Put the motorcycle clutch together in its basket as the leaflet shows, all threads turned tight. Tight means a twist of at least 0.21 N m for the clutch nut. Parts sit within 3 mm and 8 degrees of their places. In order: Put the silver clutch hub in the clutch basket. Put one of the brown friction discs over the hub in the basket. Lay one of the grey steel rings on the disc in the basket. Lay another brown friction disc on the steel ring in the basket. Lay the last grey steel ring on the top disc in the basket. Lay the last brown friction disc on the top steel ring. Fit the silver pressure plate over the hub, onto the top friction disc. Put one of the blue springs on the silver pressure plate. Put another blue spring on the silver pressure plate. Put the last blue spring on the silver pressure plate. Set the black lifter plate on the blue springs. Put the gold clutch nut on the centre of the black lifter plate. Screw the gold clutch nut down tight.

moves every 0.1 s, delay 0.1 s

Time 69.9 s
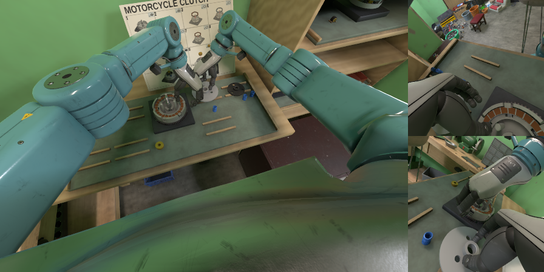C563 R501617365505599485405500470014t515526624i515567625m506544564e555564322 L483613346468594491405469508039t515480624i524426625m507426625e455548290

hold
hold
hold
L498506500
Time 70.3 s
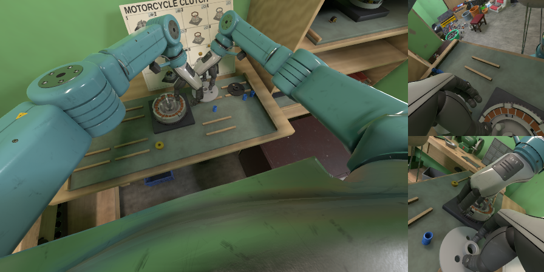C563 R501617365505599485405500470014t515526624i515567625m506544564e555564322 L483612346468594490405469508039t515480624i524426625m507426625e453548291

L497511499
L498512499
L499509499
L500507500
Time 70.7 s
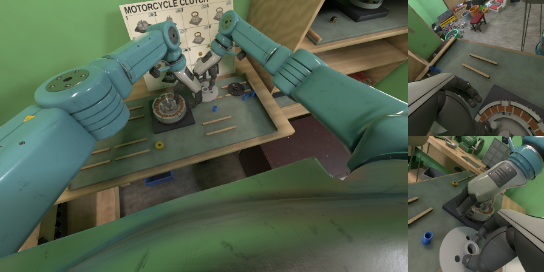C563 R501617365505599485405500470014t515526624i515567625m506544564e555564322 L482616346468594490405469508039t515480624i524426625m507426625e454550290

L499506500
hold
hold
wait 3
Lt499500500e505500499
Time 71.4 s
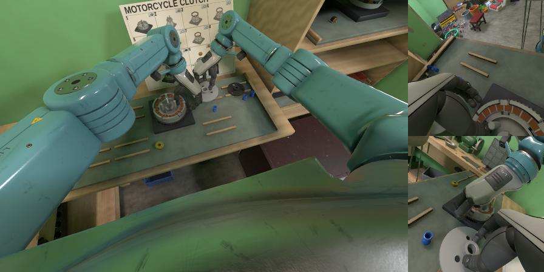C563 R501617365505599485405500470014t515526624i515567625m506544564e555564322 L482618346468594490405469508039t515480624i524426625m507426625e457550290

hold
hold
L501500500
L502500500
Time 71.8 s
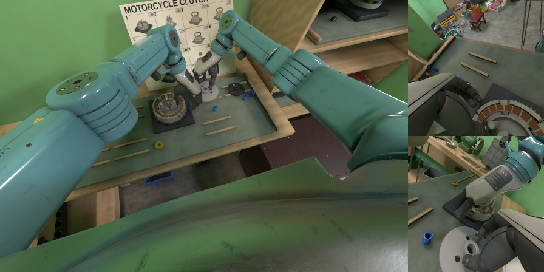C563 R501617365505599485405500470014t515526624i515567625m506544564e555564322 L482618346468594490405469508039t515480624i524426625m507426625e458550289

L503500500
L503500500
Rt502507499
hold
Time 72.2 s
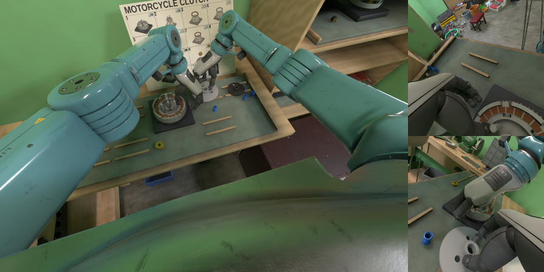C563 R501617365505599485405500470014t515526624i515567625m506544564e555564322 L483618346468594491405469507039t515480624i524426625m507426625e459550289

Lt501500500
hold
hold
hold
L499498501t500499500
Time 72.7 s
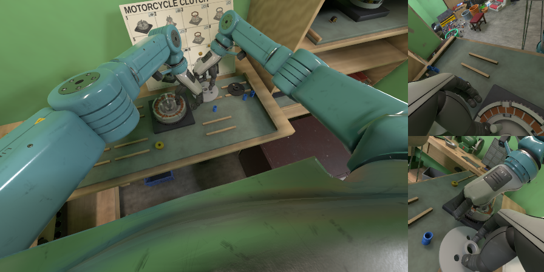C563 R501617365505599485405500470014t516526624i515567625m506544564e555564322 L483618346468594491405469507040t515481624i524426625m507426625e459550289

Rt500508498 L499494501
L499485502e486496503
L499477501e472496505
L497475497500499499500e459497505
